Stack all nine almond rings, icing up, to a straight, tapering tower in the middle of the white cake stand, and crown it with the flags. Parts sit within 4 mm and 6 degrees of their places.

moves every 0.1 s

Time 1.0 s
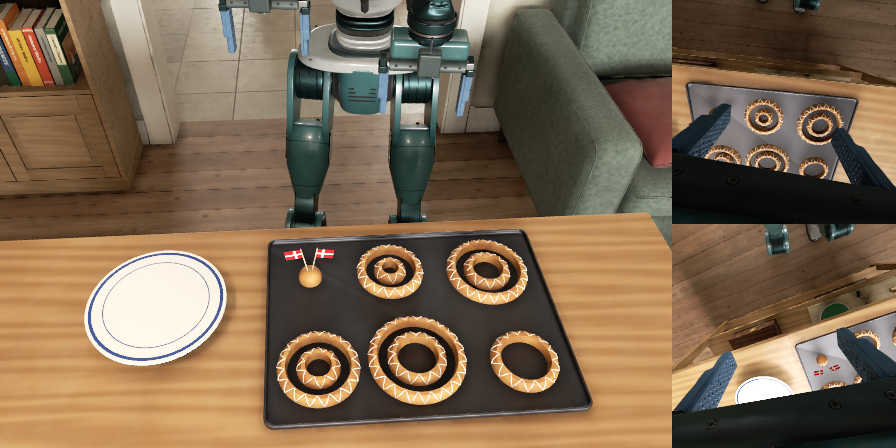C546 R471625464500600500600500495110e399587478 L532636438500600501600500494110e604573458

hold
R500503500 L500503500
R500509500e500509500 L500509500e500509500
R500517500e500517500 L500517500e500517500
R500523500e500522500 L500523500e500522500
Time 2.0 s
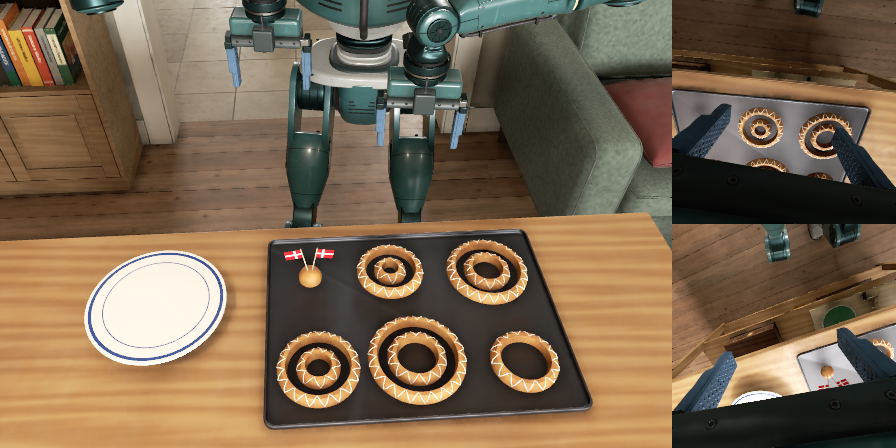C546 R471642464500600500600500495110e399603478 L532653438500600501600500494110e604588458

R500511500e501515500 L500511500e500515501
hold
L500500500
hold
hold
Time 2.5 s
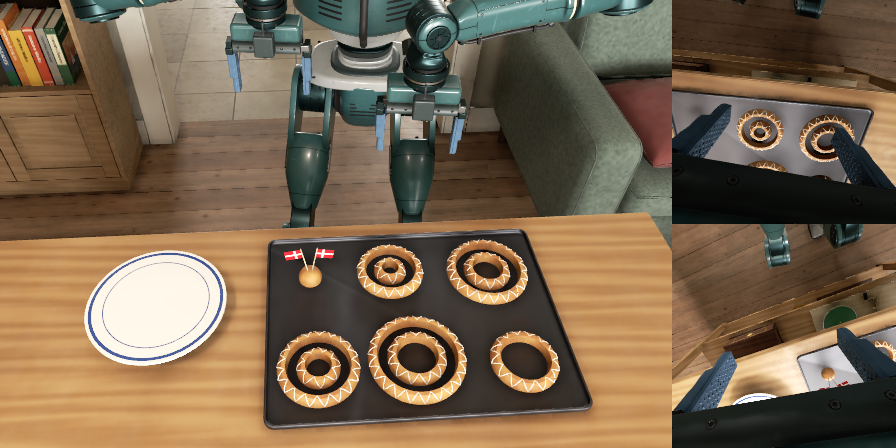C546 R471644464500600500600500495110e399606478 L532655438500600501600500494110e604592458

hold
B501499498
B504495490
B509488477
B515480463
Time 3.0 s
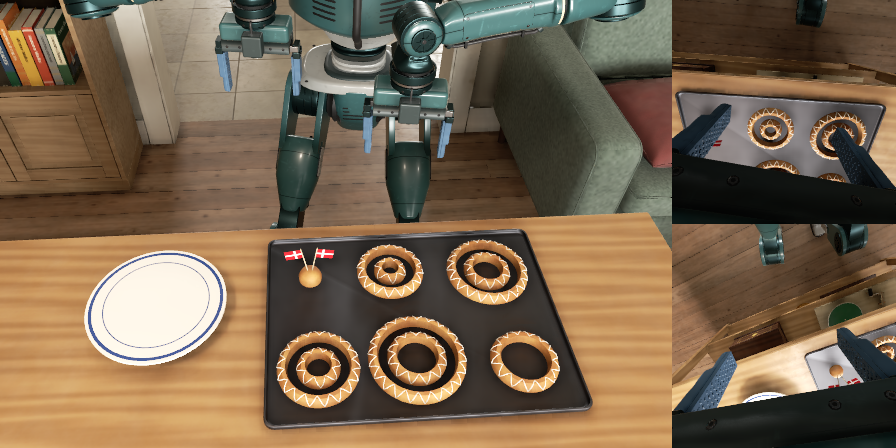C546 R464644464500600500600500490110e395606480 L524655435500600501599500489110e599592454

B520474451
B523470442
B525467436
B525465433
B525464433
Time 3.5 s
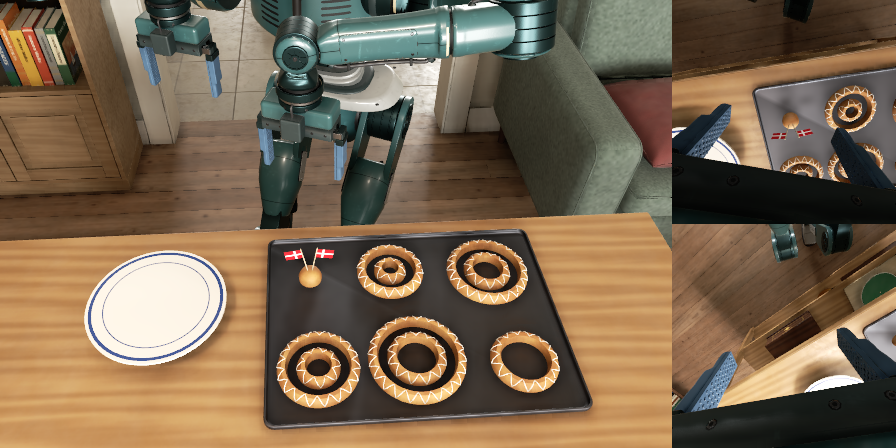C546 R429644466500600500595500467110e367606497 L480655424501600501594500466110e560592427

B524466436
B522470442
B519475452
B515481463
B509488476
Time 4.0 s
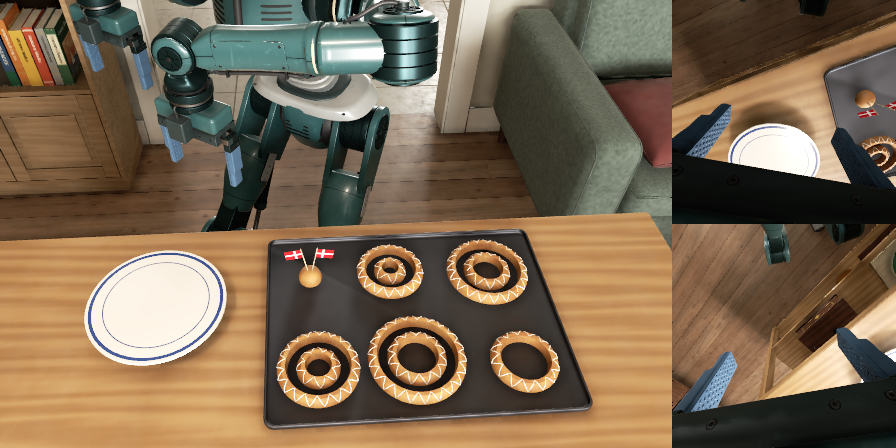C546 R401644474500600500587500451110e345606518 L444655424501600501586499450110e520592410

B504495489
hold
hold
hold
hold
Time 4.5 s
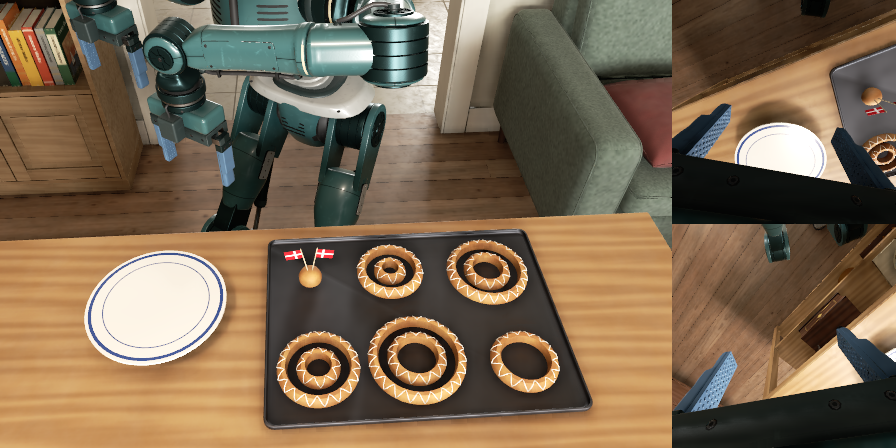C546 R401644475500600500586500450110e343606520 L443655424501600500586500449110e516592409

L508501496500499500460
L519502490500497500460
L533503482500494500460
L543505476500492500500
L548506473500492500460e550509508
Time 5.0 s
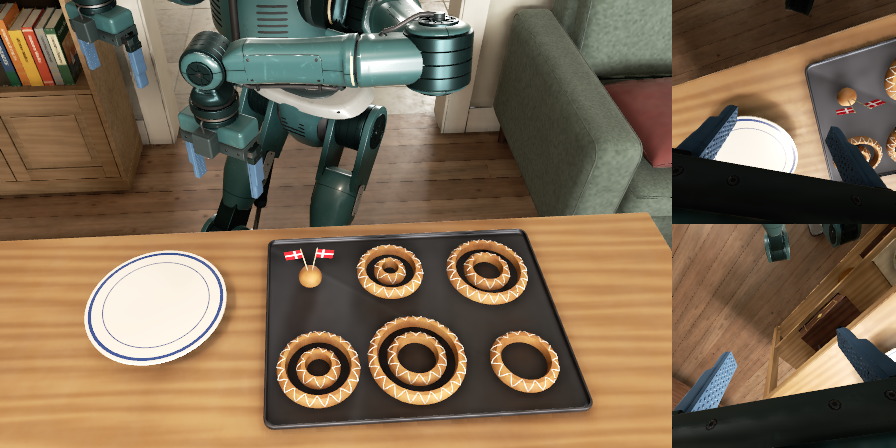C546 R400644475500600500586500450110e343606521 L458657415500600501590500457092e531595410

L548507473500492500460e549509512
L548507474500491500460
L548507474500491499460
L548508473499491499460
L548509473500491499461
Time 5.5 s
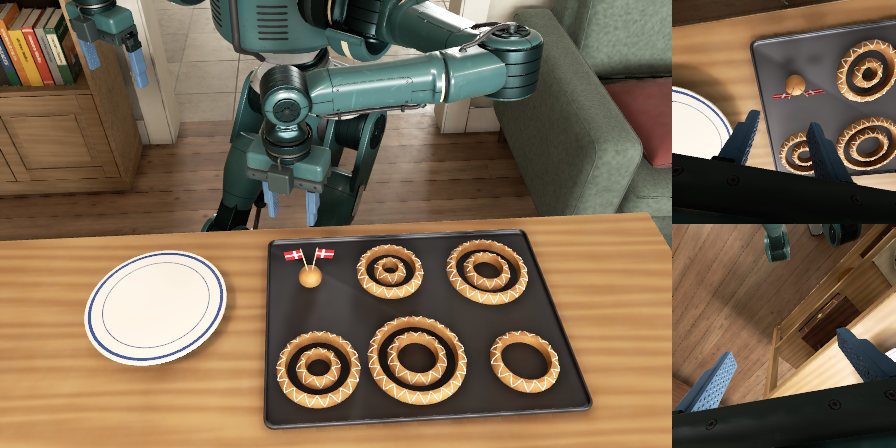C546 R400644475500600500586500450110e343607521 L484661401500600500596500472047e556602418

L548510473500491500500
L548510473500492500500
L548511474500492499500
L547512474499491499500
L546513474499491499500
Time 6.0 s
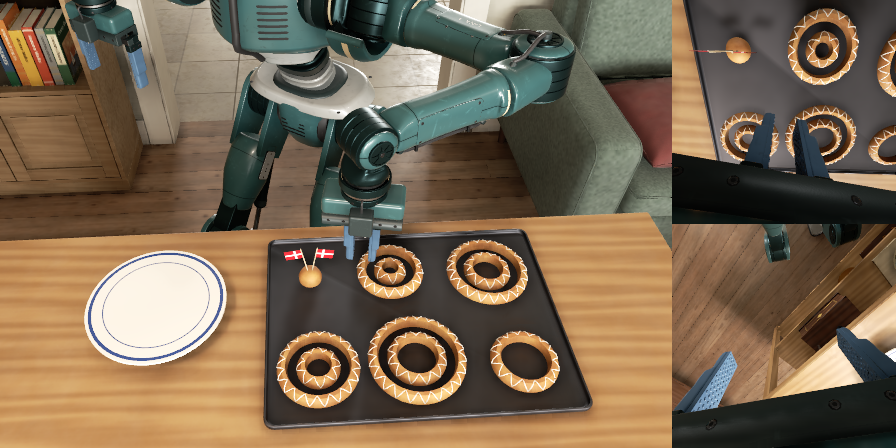C546 R400644475500600500586500450110e343607521 L510667386500600500599500489022e571611429

L546514474500491500500
L546516474500491500500
L546518475500491500500
L545521475499492499500
L543525476499492499500
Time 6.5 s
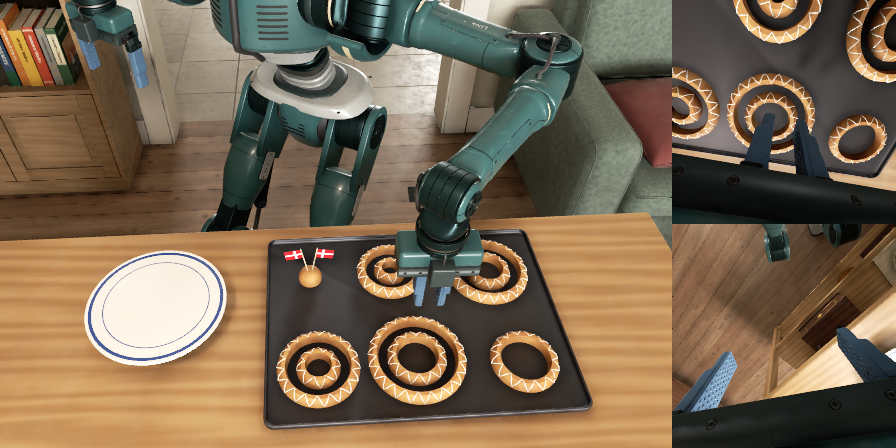C546 R400644475500600500586500450110e343607521 L535677372500600500600500505022e577615435

L538530479500491500500
L530533483500492500500e496500495
L518529489499494500500e496499494
L507521495499496500500e497500496
L501510499e499501498
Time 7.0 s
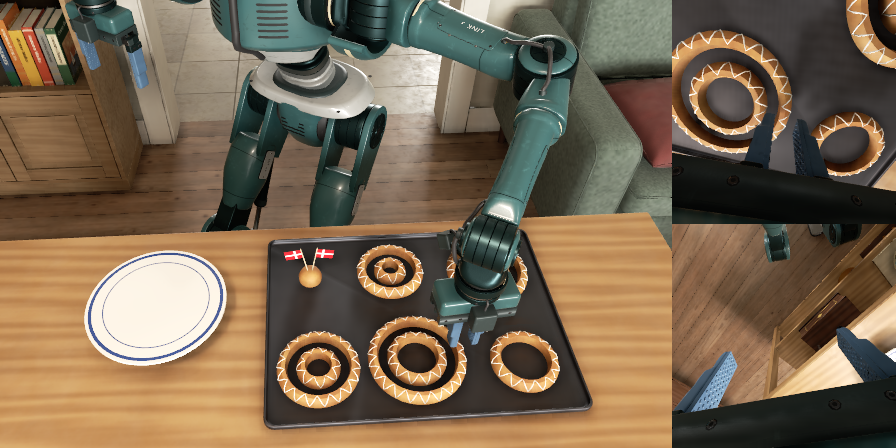C546 R401644475500600500586500450110e343606521 L547691366500600500599500516022e575615433

L500503500e500500499
hold
hold
L499511500
L499520500
L500519500
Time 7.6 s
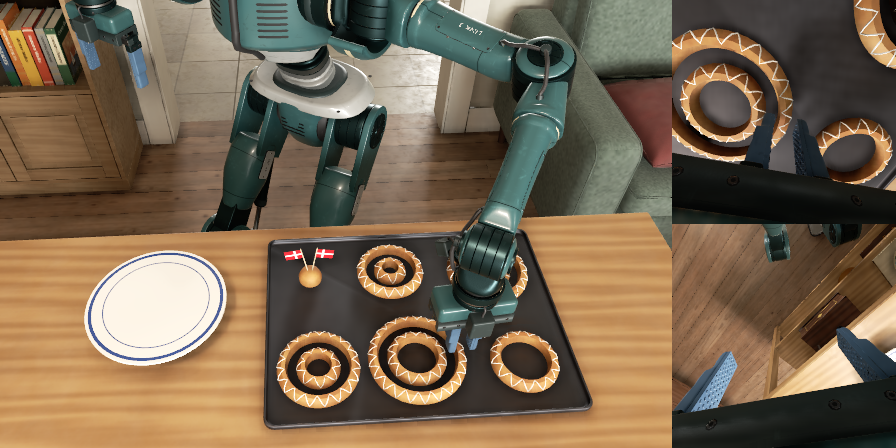C546 R400644475500600500586500450110e343606521 L546696366500600500599500516022e574616432

L500512500
L500506500
hold
hold
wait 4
L501499500
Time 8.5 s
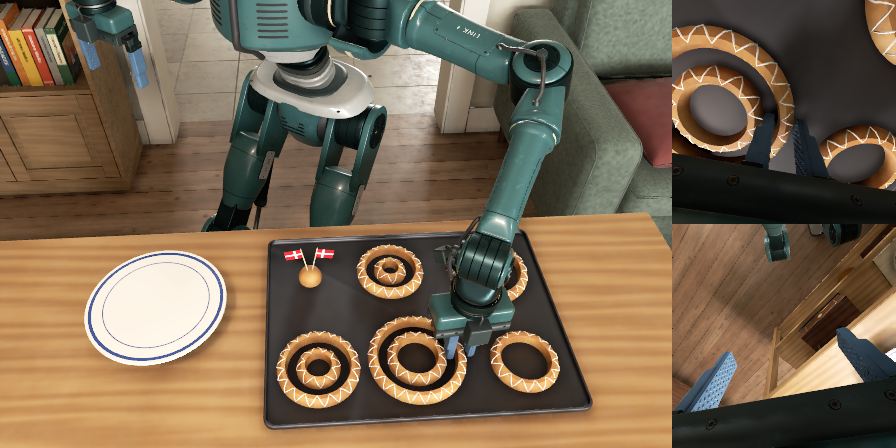C546 R400644475500600500586500450110e343606521 L546699366500600500599500516022e573616431

hold
hold
hold
L500500500500500500489
hold
hold
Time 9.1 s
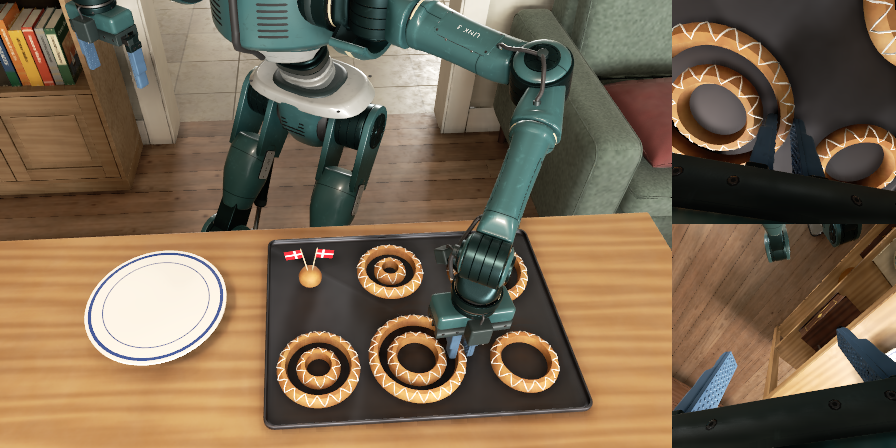C546 R400644475500600500586500450110e343606521 L547699366500600500599500516016e573616431

hold
L500496500
L499487500500500500495
L492475501500500500504
L479465504
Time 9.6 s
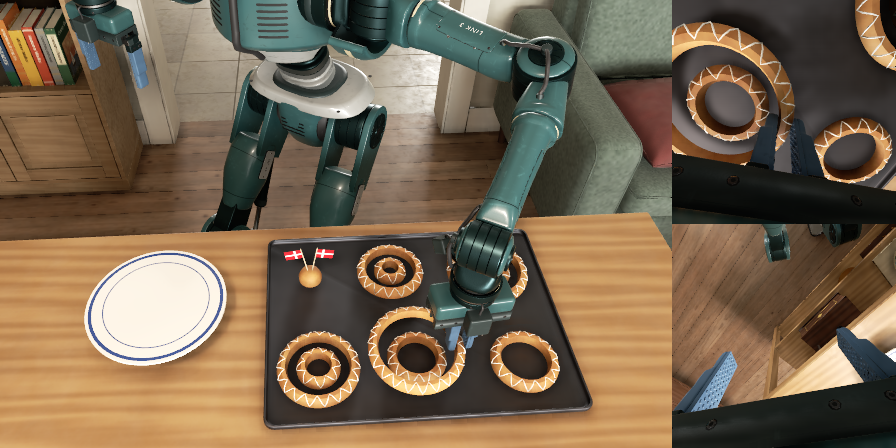C546 R401644475500600500586500450110e343606521 L544691367500600500599500516015e574615433

L466463506
L458468507
Re501500500 L453473508e489490488
L452477509e486489486
L451479509e483490484
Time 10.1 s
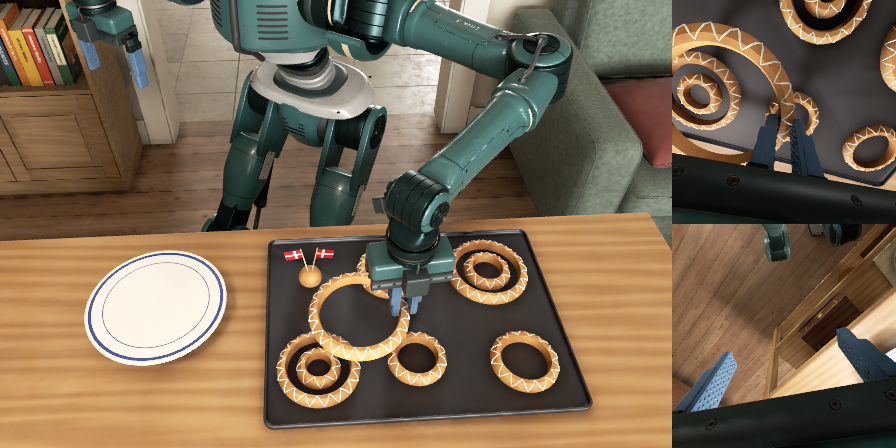C546 R400644475500600500586500450110e343606521 L520675371500600500599500516015e571611428

L450482509e480488483
L449484509
L448486509
L448488510
L448490510
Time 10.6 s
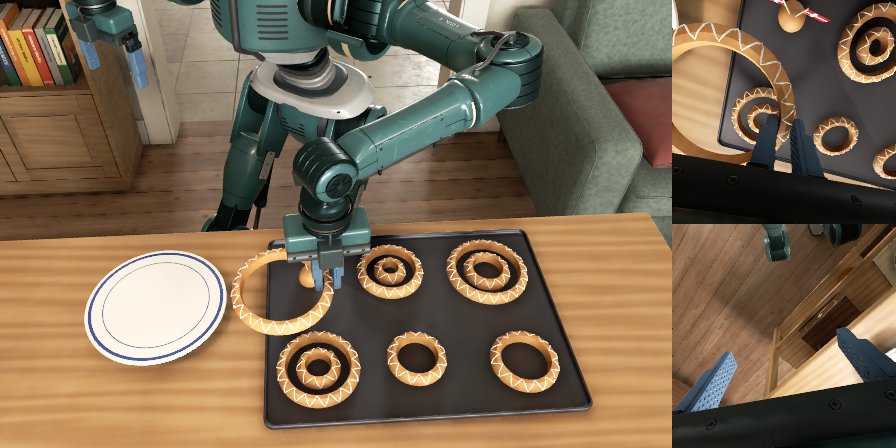C546 R400644475500600500586500450110e343606521 L493668376501600500599499516015e557605418

L447492509
L447494509e462489484
L447497509
L447500509
L448506509
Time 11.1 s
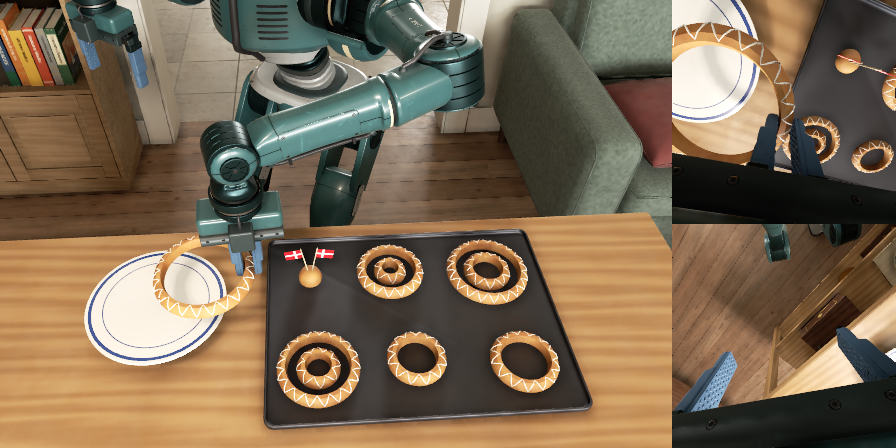C546 R400644475500600500586500450110e343606521 L464666381501600500599499516015e535601410

L449512509
L454520508
L463530507
L475532505e475511498
L488525502
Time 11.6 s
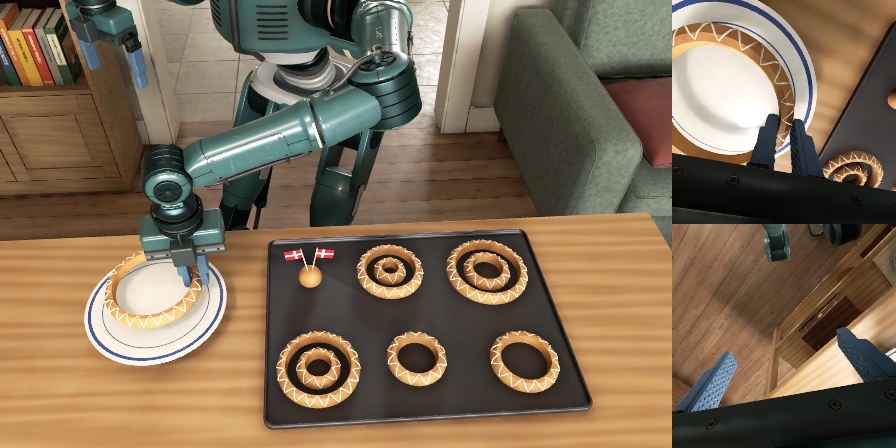C546 R400644475500600500586500450110e343606521 L444680385501600500599499516015e514606406

L497514500
L500506500
hold
hold
L501507498
L502513497
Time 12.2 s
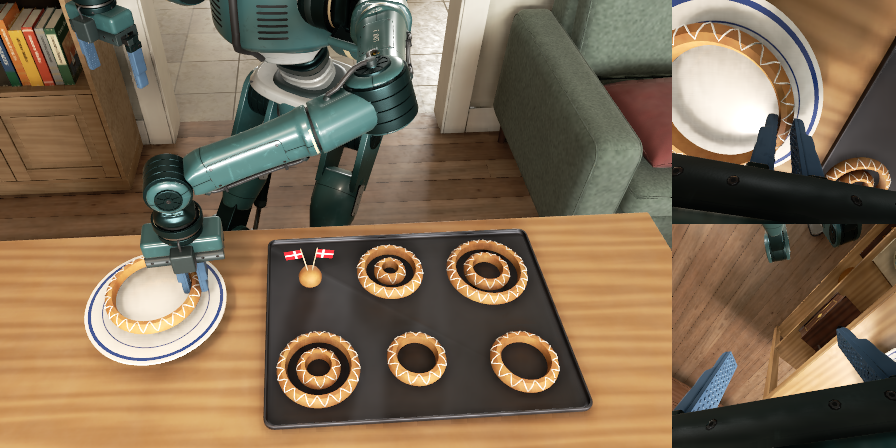C546 R400644475500600500586500450110e343606521 L444683385500600500599500516015e513608406

L501513498
L500508500
L500504500
L500501500
hold
hold
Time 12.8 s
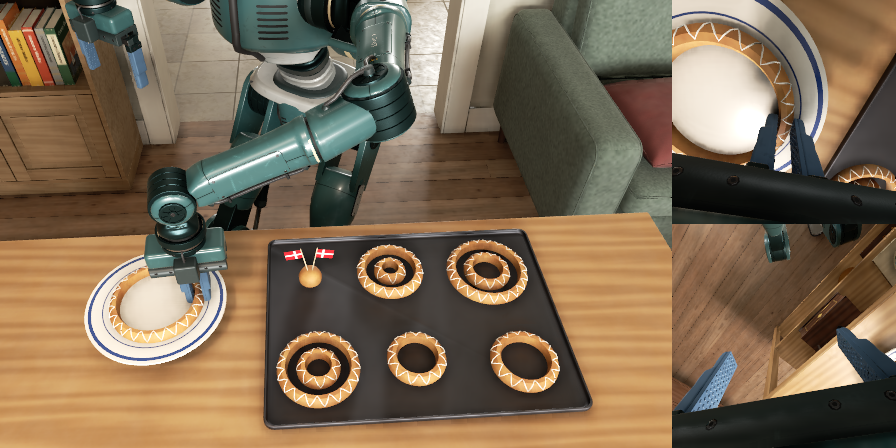C546 R400644475500600500586500450110e343606521 L444687384500600500599500516015e513610406

L500500500500500500510
L500500500500500500507
hold
hold
L500495500
